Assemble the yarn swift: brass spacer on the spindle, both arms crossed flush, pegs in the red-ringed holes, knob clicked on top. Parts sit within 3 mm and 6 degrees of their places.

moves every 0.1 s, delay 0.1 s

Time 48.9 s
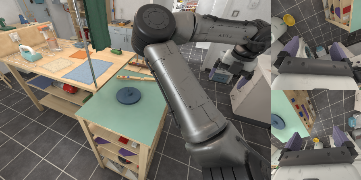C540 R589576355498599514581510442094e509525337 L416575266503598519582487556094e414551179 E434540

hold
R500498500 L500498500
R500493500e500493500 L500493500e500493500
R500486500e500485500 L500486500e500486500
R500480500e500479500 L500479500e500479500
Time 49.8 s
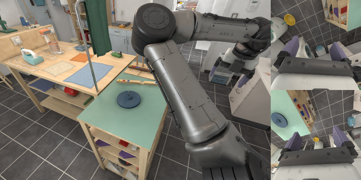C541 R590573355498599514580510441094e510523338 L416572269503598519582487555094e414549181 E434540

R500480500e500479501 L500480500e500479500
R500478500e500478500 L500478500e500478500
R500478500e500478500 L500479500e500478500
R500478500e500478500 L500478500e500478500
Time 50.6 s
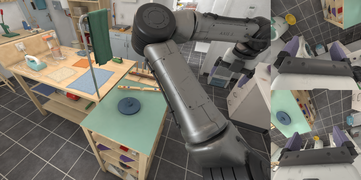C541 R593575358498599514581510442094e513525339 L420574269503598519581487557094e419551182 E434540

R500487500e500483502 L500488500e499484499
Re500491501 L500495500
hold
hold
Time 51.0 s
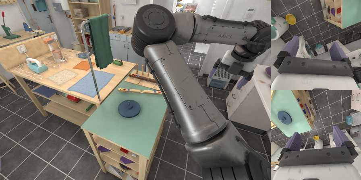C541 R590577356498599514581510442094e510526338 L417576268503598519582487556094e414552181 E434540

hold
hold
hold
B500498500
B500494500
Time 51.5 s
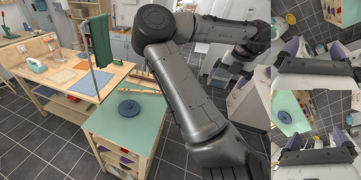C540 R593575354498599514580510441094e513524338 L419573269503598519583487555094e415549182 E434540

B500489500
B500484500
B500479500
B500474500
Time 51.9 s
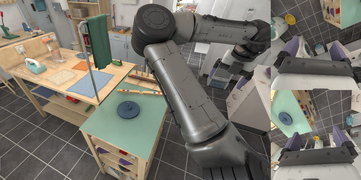C540 R593576356498599514580510441094e512525338 L419575270503598519582487555094e415551181 E434540

B500470500
B500466500
B500461500
B500457499
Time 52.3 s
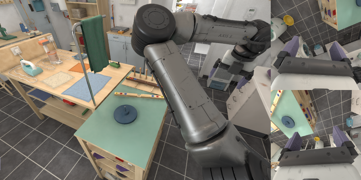C540 R590574353498599514580510441094e509523334 L416573266503598519582487556094e413549177 E434540

B500454499
B500450500
B500446500
B500443500
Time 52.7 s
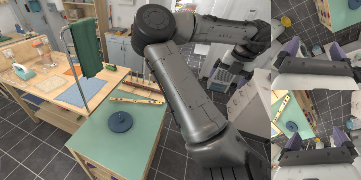C541 R592578362498599514581510442094e512527344 L419577274503598519582487556094e417553186 E434540

B501440500
B501437500
B500434499
B500432499
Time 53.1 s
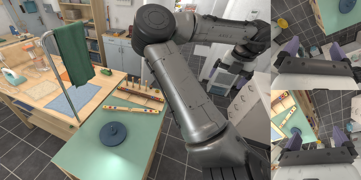C540 R594575359498599514580510441094e513524342 L419574273503598519583487555094e416550186 E434540

B500430500
B500428500
B500426500
B501424499
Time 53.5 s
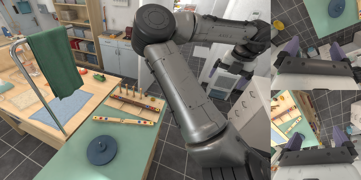C540 R593577362498599514581510442094e513526345 L419575275503598519582487556094e417552188 E434540

L500500500 B501423499
B500422500
B500422500
B501422500
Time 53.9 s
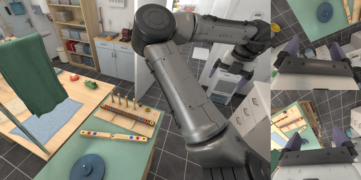C540 R594577362498599514580510441094e514526345 L420576275503598519582487555094e417552188 E434540

B501422499
B500422500
B500423500
B501424500
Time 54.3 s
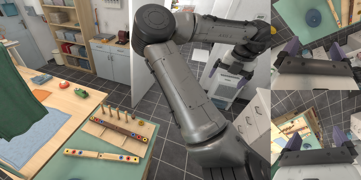C540 R593577362498599514580510441094e513526345 L419576276503598519582487555094e416552189 E434540

B501425499
B500427499
B500428500
B501430500
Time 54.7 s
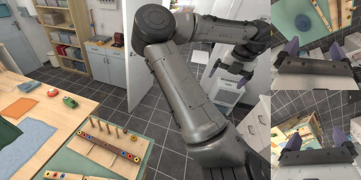C540 R591575361498599514581510442094e509524339 L418574272503598519581487557094e415550181 E434540

B501433500
B500436499
B500438499
B501441500
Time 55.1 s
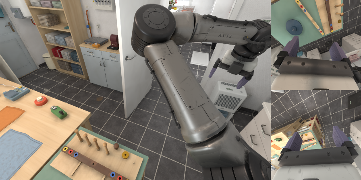C540 R592579359498599514580510441094e511529342 L418578272503598519582487555094e415554185 E434540

B501444500
B500448500
B500451500
B501455500
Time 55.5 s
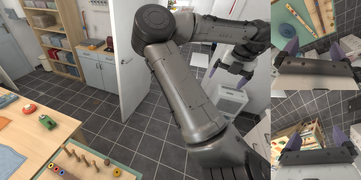C540 R592575358498599514580510441094e512524341 L418574272503598519582487555094e415550184 E434540

B501460500
B500464499
B500468499
B500472500
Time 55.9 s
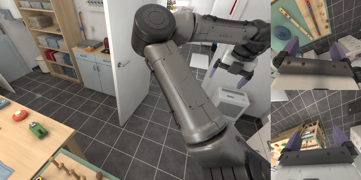C540 R590576361498599514581510442094e510525343 L417575274503598519582487556094e414551186 E434540

B500477500
B500481500
B500486500
B500491500
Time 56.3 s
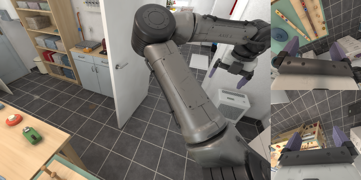C540 R591577359498599514581510442094e511527341 L418576272503598519582487556094e416552184 E434540

B500496500
hold
hold
E503501
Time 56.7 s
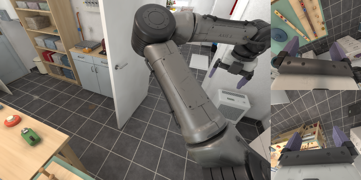C540 R590576355498599514580510441094e510525338 L416575269503598519582487555094e413551182 E434540

E520508
E548518
E582531
E613543
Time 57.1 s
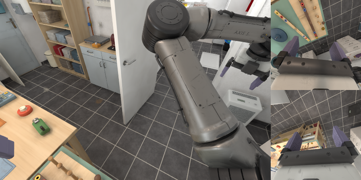C541 R599578349499599514577510437094e518528337 L420577273504598519585487550094e412553186 E443544

E637552
E649557
E649557
E637552
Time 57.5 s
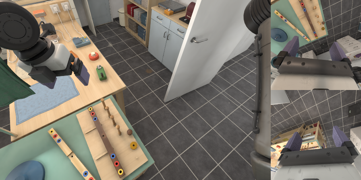C553 R645574281506599512533510406094e570523312 L453573309513598514599487499094e401549238 E477557

E613543
E581531
hold
hold
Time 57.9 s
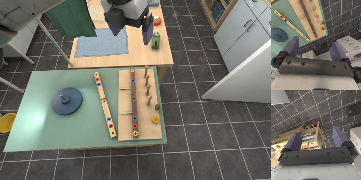C565 R653569209511599508484510402094e602518273 L498568326518598505586487451094e419544289 E501565

hold
hold
hold
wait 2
L502506497501501499462
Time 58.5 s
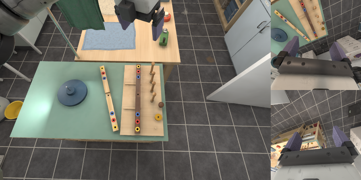C566 R650568200512599507476510403094e604517267 L504567328519598504582487445094e422543297 E502566

L504514494503502498500
L506526490505503496500
L509535486506504495500
L511544483507505494500
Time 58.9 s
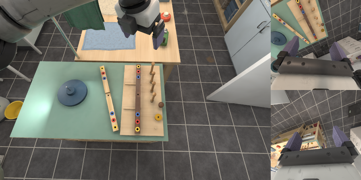C566 R650568199512599507476510403094e604517267 L506577324524597509579486441088e419549298 E502566

L512547481509506493500e487526501
L512548480509506492500e488526500
L512548481509505493500
L513549481509505493500
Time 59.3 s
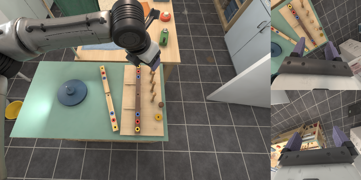C566 R650568200512599507476510403094e604517267 L511594317533593518574487434057e415557298 E502566

L513548480509506493500
L512548480509506493500
L512548480509506492500
L513548480509506492500
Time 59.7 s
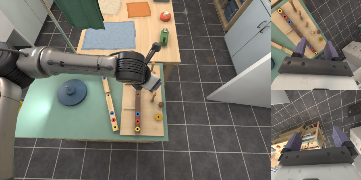C566 R650567200512599507476510403094e603517267 L517616308546584528566489425056e414575298 E502566

L513548480509506493500
L513548480509506493500
L512548480509506493500
L512547480509505493500
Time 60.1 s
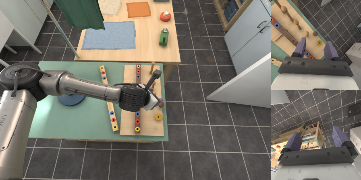C566 R650567200512599507476510403094e603517267 L522637299557575534558493419056e415593295 E502566

L512547480509505492500
L512548480510506492500
L512546481509506493500e502548473
L510539484507504495500e503540475
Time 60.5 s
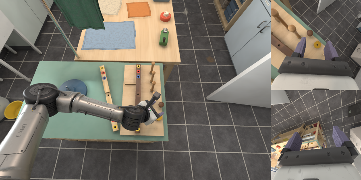C566 R650567200512599507476510403094e604516267 L527656291567564538550498414056e417614286 E502566

L507532487505502497500
L504521492503501498500
L503511496
hold
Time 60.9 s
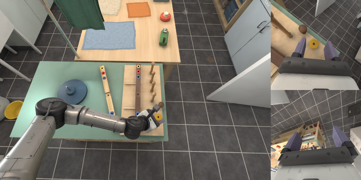C566 R650568199512599507476510403094e604517267 L530667287570560539548500413056e418623280 E502566

L500501500
hold
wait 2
L502504501
L504510503
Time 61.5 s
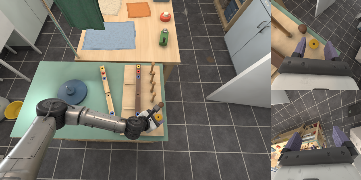C566 R650568200512599507476510403094e604517267 L530667287570560539549500413056e418624280 E502566

L507517504
L508521506
L508520505499500501500
L507515504
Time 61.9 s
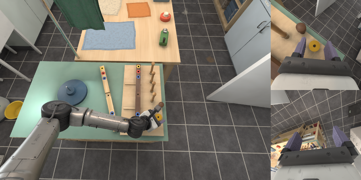C566 R650568200512599507476510403094e604517267 L533676289570560539549500413056e422627278 E502566

L505510503
L503507502
hold
hold
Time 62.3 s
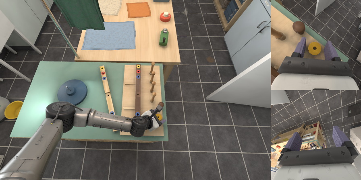C566 R650568200512599507476510403094e604517267 L534679290570561538549500413056e424628278 E502566

hold
L500500500500500500460
L500500500500500500460
L500500500500500500460
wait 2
L500500500500500500460
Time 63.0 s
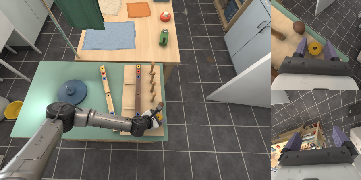C566 R650568200512599507476510403094e604517267 L534679290570561538549500413048e424628278 E502566

L500500500500500500461
hold
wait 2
L500492500
L499482500
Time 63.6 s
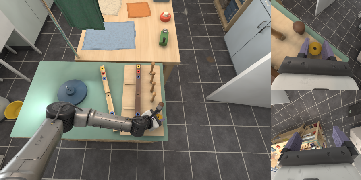C566 R650568200512599507476510403094e604517267 L534679290570561538549500413038e424628278 E502566

L492470503500498500500
L483465504500496500500
L467471509500492500500
L454483512500488500500
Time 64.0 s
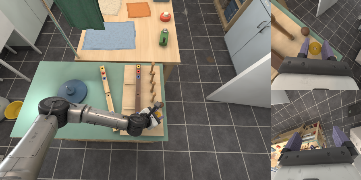C566 R650568200512599507476510403094e604517267 L527665292567561543554500416038e416621281 E502566

L445492514500486499500
L444494514501485499500
L444495515501485500500
L445495515500485500500
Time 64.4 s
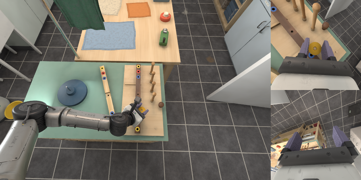C566 R650568199512599507476510403094e604517267 L504662297557560556570500429038e397619274 E502566

L444495515500485500500
L443494515500485500500
L444494514500485500500
L444494514500485500500
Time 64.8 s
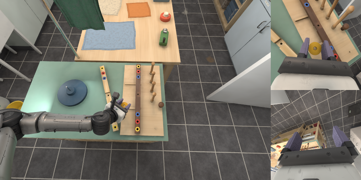C566 R650568200512599507476510403094e604517267 L480660304544560567584499446038e381614265 E502566

L444495514500485500500
L444494514500486500500
L443495514500486501500
L443495514500485501500
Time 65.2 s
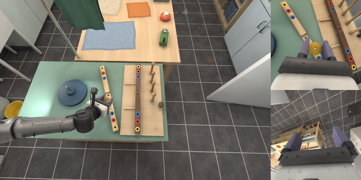C566 R650568199512599507476510403094e604517267 L457657310529560574593500464038e368606255 E502566

L443495513500485500500
L443494513500485500500
L443494514500485500500
L444494514500485500500
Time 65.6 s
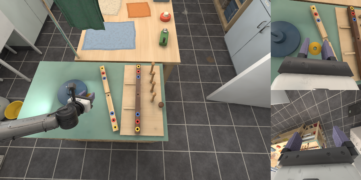C566 R650568200512599507476510403094e604517267 L432655315512560579599499485038e359598245 E502566

L444494513500485500500
L445495512500486500500
L453499510500488500500
L464504508500492500500
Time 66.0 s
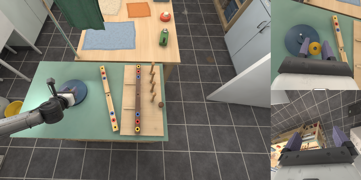C566 R650568200512599507476510403094e604517267 L412653320498561580600499503038e354592240 E502566

L479507505500495500500
L491507502
L498505500
hold
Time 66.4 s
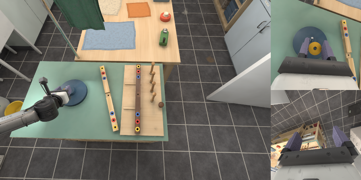C566 R650568199512599507476510403094e604517267 L405656322493561579600499510038e353590237 E502566

L500500500
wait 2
L498499506
L495500512500500501500
L492500519
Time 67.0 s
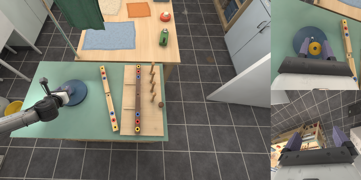C566 R650568199512599507476510403094e604517267 L404656323493561579600499509038e353591238 E502566

L492501522
L493503518
L496507509
L499509502
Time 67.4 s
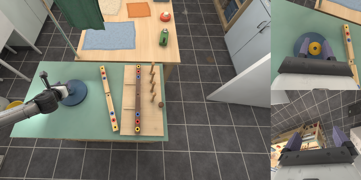C566 R650568200512599507476510403094e604517267 L401657331492561579600500510038e355592241 E502566

L500507500
L500503500
L500501500
hold
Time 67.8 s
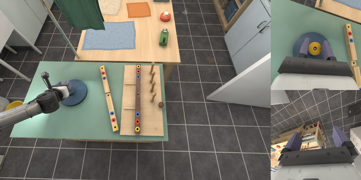C566 R650568200512599507476510403094e604517267 L401660331493561579600500509038e355593241 E502566

hold
L500505500
L500511500
L500519500
L500523500e506509506
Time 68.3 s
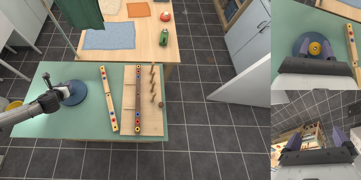C566 R650568199512599507476510403094e604517267 L401663331492561579600500510038e356596242 E502566

L500520500
L500513500
L500507500
hold
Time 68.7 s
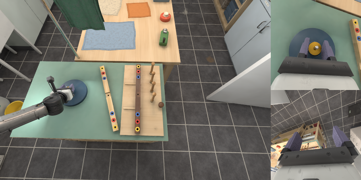C566 R650568200512599507476510403094e604517267 L401671331493560579600500509038e358599244 E502566

hold
hold
L500500500500500501518
hold
hold
